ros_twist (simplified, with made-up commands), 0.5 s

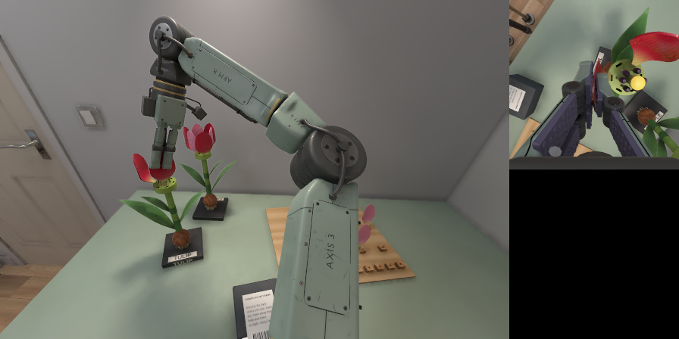R 570 329 375, -28 21 -94, 66 75 -3, 2. Base. Head 14 31. Camera 243 22 590, 83 21 -52, 24 -97 0

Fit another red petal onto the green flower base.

twist: {linear: {x: 0.003, y: 0.003, z: -0.005}, angular: {x: -0.03, y: -0.04, z: 0.00}}
gripper: {position: 0.000}
cmd_vel: {linear: {x: 0.000, y: 0.000}, angular: {z: 0.000}}
head: {pan: 0.00, tilt: 0.00}
